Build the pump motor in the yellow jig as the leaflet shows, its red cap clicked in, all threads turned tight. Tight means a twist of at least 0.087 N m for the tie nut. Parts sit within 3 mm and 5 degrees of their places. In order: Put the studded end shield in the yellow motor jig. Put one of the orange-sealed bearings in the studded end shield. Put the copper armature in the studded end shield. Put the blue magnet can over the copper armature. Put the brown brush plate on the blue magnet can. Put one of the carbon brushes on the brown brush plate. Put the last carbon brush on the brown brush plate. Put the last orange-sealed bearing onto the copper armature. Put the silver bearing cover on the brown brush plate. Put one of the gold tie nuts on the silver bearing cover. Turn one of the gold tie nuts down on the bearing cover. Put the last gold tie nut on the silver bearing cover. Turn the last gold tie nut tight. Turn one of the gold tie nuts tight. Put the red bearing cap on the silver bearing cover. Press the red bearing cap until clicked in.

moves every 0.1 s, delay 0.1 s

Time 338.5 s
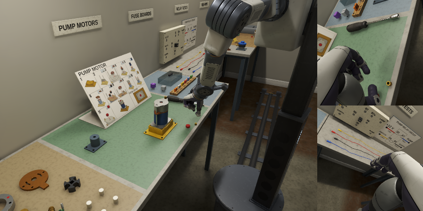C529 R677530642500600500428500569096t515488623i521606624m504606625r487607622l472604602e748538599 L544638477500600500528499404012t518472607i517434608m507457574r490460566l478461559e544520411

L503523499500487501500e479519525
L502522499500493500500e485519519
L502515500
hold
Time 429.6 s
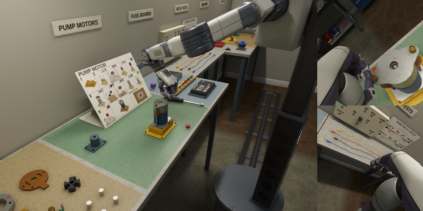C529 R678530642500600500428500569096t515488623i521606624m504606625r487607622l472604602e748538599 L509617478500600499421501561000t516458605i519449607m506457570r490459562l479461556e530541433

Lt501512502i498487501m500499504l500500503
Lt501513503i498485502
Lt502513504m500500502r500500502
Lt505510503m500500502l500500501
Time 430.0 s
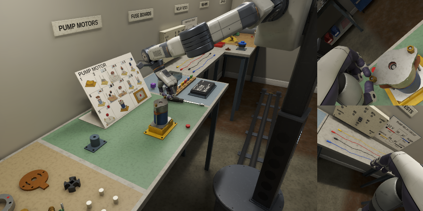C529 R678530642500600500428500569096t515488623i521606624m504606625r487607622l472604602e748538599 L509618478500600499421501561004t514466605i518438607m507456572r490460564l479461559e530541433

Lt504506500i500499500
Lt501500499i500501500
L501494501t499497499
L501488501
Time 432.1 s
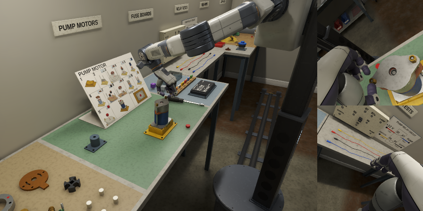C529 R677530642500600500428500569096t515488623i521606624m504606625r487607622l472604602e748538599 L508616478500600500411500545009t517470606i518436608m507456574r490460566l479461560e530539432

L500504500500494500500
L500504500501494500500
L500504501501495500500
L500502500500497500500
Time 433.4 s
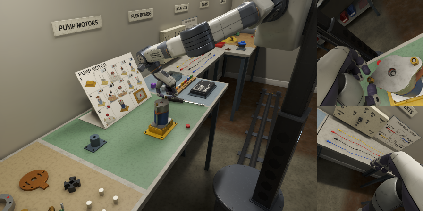C529 R677530642500600500428500569096t515488623i521606624m504606625r487607622l472604602e748538599 L508618478500600500407500536010t517471606i518436608m507456574r490460566l479461560e530540432

L500499500500488500500
L499500500500478500500
L499500500500469500500
L498500500500463500500
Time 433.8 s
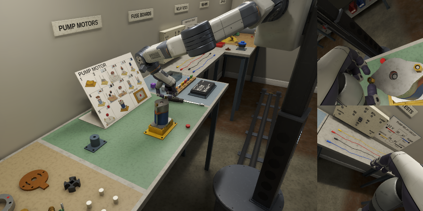C529 R677530642500600500428500569096t515488623i521606624m504606625r487607622l472604602e748538599 L508618478500600500402500518010t517471606i518436608m507456574r490460566l479461560e531539431

L499500500500460500500
L499500500500460500500
L499500500501460501500
L499500500501465501500
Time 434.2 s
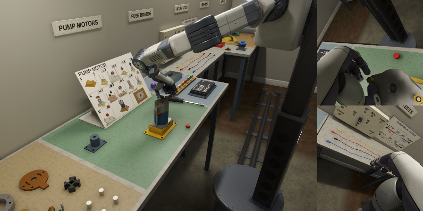C529 R677530642500600500428500569096t515488623i521606624m504606625r487607622l472604602e748538599 L508618478500600499405500467010t517471606i518436608m507456574r490460566l479461560e533534425

L499500500501472500500
L500500500500482500500
L499500500500491500500
hold
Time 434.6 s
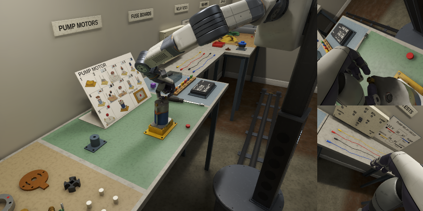C529 R677530642500600500428500569096t515488623i521606624m504606625r487607622l472604602e748538599 L507618478500600500422500438010t517471606i518436608m507456574r490460566l479461560e536527421

hold
hold
Lt500495500i500505500
hold
hold
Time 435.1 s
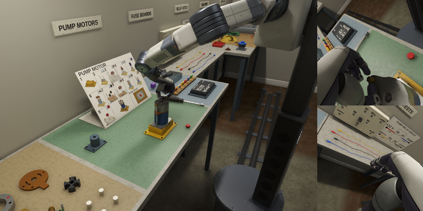C529 R677530642500600500428500569096t515488623i521606624m504606625r487607622l472604602e748538599 L507618478500600500422500437007t517469606i518438608m507456574r490460566l479461560e536527420

Li500505500
Lt500499500i500505500
Lt500503500
Lt500502500i500501500
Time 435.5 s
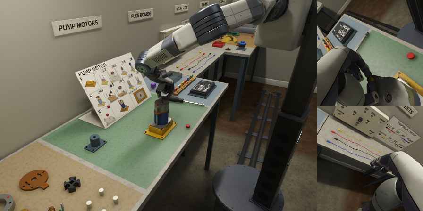C529 R677530642500600500428500569096t515488623i521606624m504606625r487607622l472604602e748538599 L507618478500600500422500437003t517467606i518443608m507456574r490460566l479461560e536527420

Lt501492496i502508495m500500499r500500499l500500499
Lt502482490i503515489m500500497r500500497l501500497
Lt503477485i505520484
L500500499500501500500t503479487m500500497r500500497
L501500499500505500500t503478486i504522484m500500497r500500497l501500497
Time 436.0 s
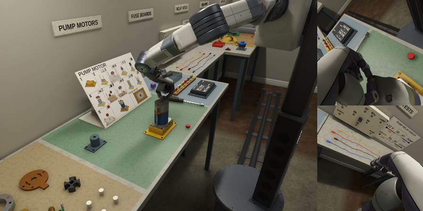C529 R677530642500600500428500569096t515488623i521606624m504606625r487607622l472604602e748538599 L507618478500600500422500437000t518465606i519444607m507456571r490460563l479461557e536527420

L501500500500511500500m500500497
L502501500500519500500t503478485m500500497r500500497
L502501500500526500500m500500497r500500497l500500498
L502501500500530500500
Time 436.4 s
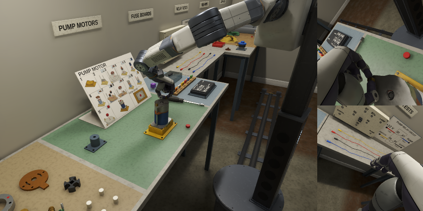C529 R677530642500600500428500569096t515488623i521606624m504606625r487607622l472604602e748538599 L507618478500600500413500451000t518465606i519444608m507456568r490460560l479461554e535529422

L502501500500531500500m500500497r500499497l500499498
L502501499500527500500
L502501499499522500500i505522482m500500497l500499499
L502502499499513500500
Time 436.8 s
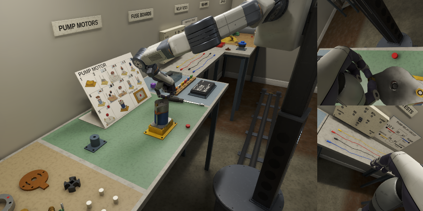C529 R677530642500600500428500569096t515488623i521606624m504606625r487607622l472604602e748538599 L508618479500600501401500485000t520465607i519444609m507456565r490459557l479460552e533535426

L501502499m500499498r499499499l500499499
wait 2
Lt499481488i504519486r500499499l500499500
Lt500492496i502508496r500499500l500499500
Lt500501500i500499500r500501500l500501500
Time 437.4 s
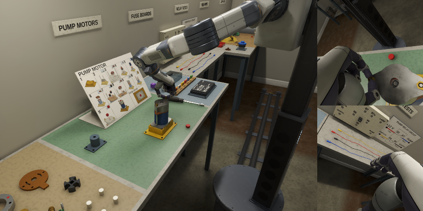C529 R677530642500600500428500569096t515488623i521606624m504606625r487607622l472604602e748538599 L508618479500600500400500493000t520465607i519444609m507455562r490458556l478459551e532537428

Lt500503500i499497500l500501500
L501501499t500505501i499495500r500501500
Lt499508501i499490499m500501505r500500502l500500502
Lt497507501i499492499m500501506r500499505l501501505
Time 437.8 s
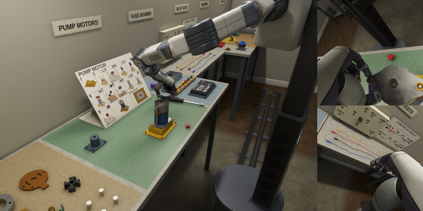C529 R677530642500600500428500569096t515488623i521606624m504606625r487607622l472604602e748538599 L508618478500600500400500493006t521469607i518441609m507455562r490459557l478459551e532537428

Lt497501499i499496499r500501505
Lm499500506l500501502
Lt499497499i500501500m499500506r500500502l500500502
Lr500500502l500500503
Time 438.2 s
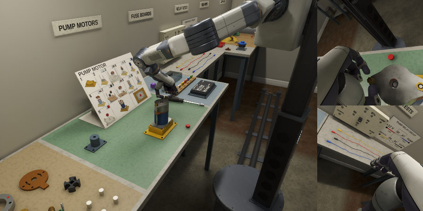C529 R677530642500600500428500569096t515488623i521606624m504606625r487607622l472604602e748538599 L508618478500600500400500493012t518472607i517435608m506456570r490460562l478460556e532537427

L500500500500497500500m500500502r500500502
L500500500500494500500m500500501r500500502
L500500500500494500500r500500502l501500501
Lm500500501r500500502
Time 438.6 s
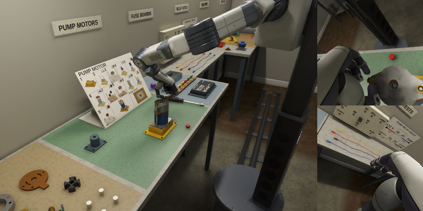C529 R677530642500600500428500569096t515488623i521606624m504606625r487607622l472604602e748538599 L508618478500600500401500489011t517471607i517435608m506457573r490460564l478460559e533536427

hold
hold
L499500500500492500500
L498500500500484500500
L498500499500481500500
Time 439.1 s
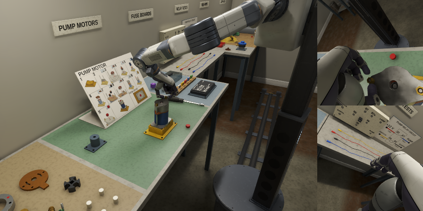C529 R677530642500600500428500569096t515488623i521606624m504606625r487607622l472604602e748538599 L508618479500600500401500485010t517471607i517435608m506457574r490460566l479460559e533536427

L499500499500484500500
L500500500500485500500
L500500500500484500500
L500500500500488500500
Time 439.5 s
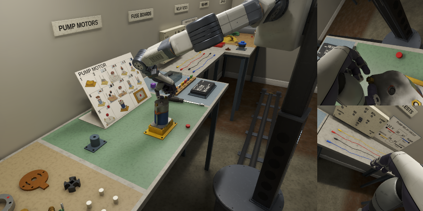C529 R677530642500600500428500569096t515488623i521606624m504606625r487607622l472604602e748538599 L507618478500600500407500463010t517471607i517435608m506457574r490460566l479460559e534533424

hold
hold
hold
Lt500495500i500505500
hold
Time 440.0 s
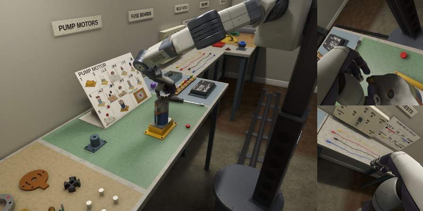C529 R677530642500600500428500569096t515488623i521606624m504606625r487607622l472604602e748538599 L507618478500600500412500453010t517471607i517435608m506457574r490460566l479460559e535531422

Li500505500
Li501505500
Li501505500
Lt500504500i501505500
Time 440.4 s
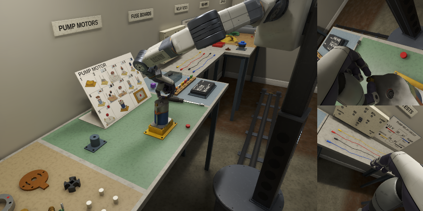C529 R677530642500600500428500569096t515488623i521606624m504606625r487607622l472604602e748538599 L507618478500600500412500453003t517466607i518440608m506457574r490460566l479460559e535531422

Li500505500
Lt501497498i501504498
Lt502485493i503512492m500500498r500500498l500500498
Lt503477487i504518485m500500497r500500497
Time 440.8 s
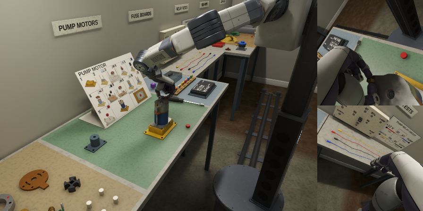C529 R677530642500600500428500569096t515488623i521606624m504606625r487607622l472604602e748538599 L508618478500600500412500453004t517469607i519444609m506457574r490460566l479460559e535531422

L499500500t503478486i505520484m500500497l501500497
Lt503477485i505522483m500500497r500500497
L500500500500504500500m500500497r500500497l501499498
L500501500500512500500m500500497l500500498
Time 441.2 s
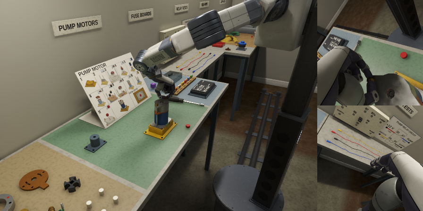C529 R677530642500600500428500569096t515488623i521606624m504606625r487607622l472604602e748538599 L507618478500600500412500453000t518465606i519444608m506456571r490460563l479460556e535531422

L501501500500520500500i505522482m500500497r500500497l500500498
L501501500500526500500
L501501500500529500500m500500497r500499497l500499498
L501501500500531500500
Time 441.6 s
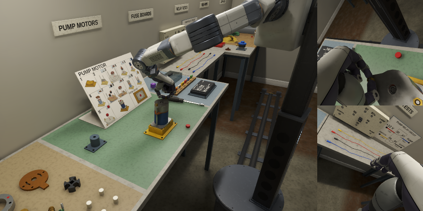C529 R677530642500600500428500569096t515488623i521606624m504606625r487607622l472604602e748538599 L507618478500600500404500473000t519465606i518444609m506456567r490460559l479460554e533534425

L501501499500529500500m500500497l500499498
L501501499500525500500
L501501499500517500500i506523481m500499498r499499499l500499498
L501501499499510500500
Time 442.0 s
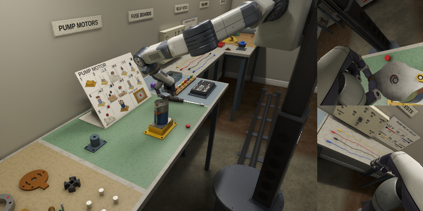C529 R677530642500600500428500569096t515488623i521606624m504606625r487607622l472604602e748538599 L508618479500600501400500510000t522465607i518444609m506456564r490459557l478459552e532539429

hold
Lt498477484r500498499
hold
Lt498482489i504518487r500499499
Lt499494497i502507496r500501500
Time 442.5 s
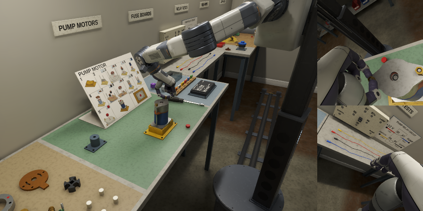C529 R677530642500600500428500569096t515488623i521606624m504606625r487607622l472604602e748538599 L508618478500600500402500518000t522465607i518444609m506455563r490457556l478458551e531539430

Lt500501500i500499500
Lt500503500i499497500r500501501
Lt500505500i499494500
Lt497508500i498490499m500501505r500502503l501502502
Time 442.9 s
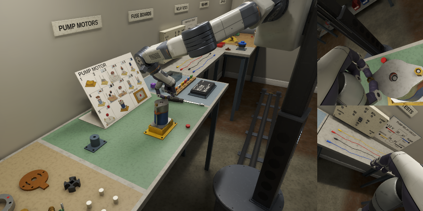C529 R677530642500600500428500569096t515488623i521606624m504606625r487607622l472604602e748538599 L508618478500600500402500518004t522467607i518442609m506455563r490458556l478458551e531539430

Lt496506500i499493499m500502507r500501506l501502505
Lt496501500m500502508r500501505l500501504
Lt498498500i500500499m500500506l499499504
Li500501500m500499504r500500502l500501504
